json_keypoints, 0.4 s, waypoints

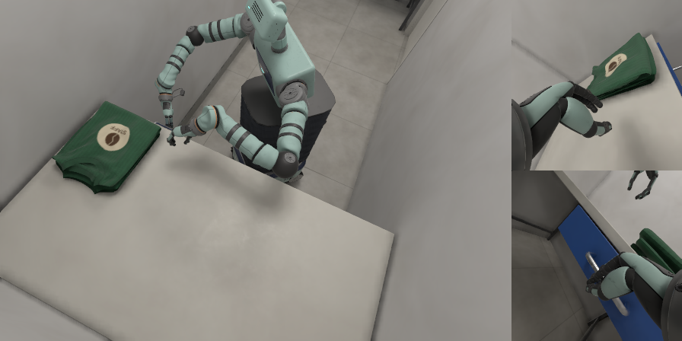R 591 -25 728, 10 37 -93, 23 90 38, 0, tips 14 33 104, 18 42 105, 4 33 101. L 577 231 963, 21 -4 -98, -96 17 -21, 29, tips 13 -18 104, 18 -60 106, 3 -60 105. Base. Camera 596 838 1898, -24 -39 -89, -93 35 10
{"right": {"points": [578.3, -68.9, 838.6, 588.3, -34.0, 723.8, 592.9, -16.1, 731.4], "thumb": [13.7, 33.2, 103.8], "index": [18.0, 41.7, 105.0], "middle": [4.1, 32.8, 100.8]}, "left": {"points": [552.2, 235.0, 1079.8, 553.5, 234.9, 957.4, 600.4, 226.5, 967.6], "thumb": [12.7, -18.5, 104.2], "index": [17.8, -59.8, 105.7], "middle": [3.5, -59.9, 105.2]}, "base": [0.0, 0.0, 0.000]}

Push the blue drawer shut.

{"right": {"points": [592.8, -56.4, 837.1, 602.0, -21.9, 722.1, 606.8, -4.0, 729.6], "thumb": [14.3, 36.4, 102.8], "index": [17.8, 39.3, 104.3], "middle": [2.1, 41.5, 105.0]}, "left": {"points": [553.7, 235.6, 1078.8, 554.7, 235.5, 956.3, 602.0, 227.0, 966.6], "thumb": [12.6, -18.6, 104.2], "middle": [3.5, -60.0, 105.2]}}
